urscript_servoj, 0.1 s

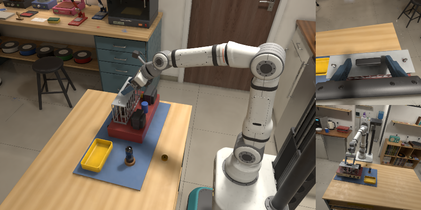R joints 13 1 109 17 27 -22, 613 -101 1059, 71 -3 -71, -5 -100 -1, 80. Torso joints 339. Base. Camera 315 731 1698, 14 -75 -65, -98 -21 2
servoj([0.2330, 0.0202, 1.8999, 0.2973, 0.4636, -0.3916])
rq_move(70)
set_torso([0.339])
set_base([0.000, 0.000, 0.0000])

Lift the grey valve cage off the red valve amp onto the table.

servoj([0.2334, 0.0305, 1.9045, 0.3076, 0.4479, -0.4037])
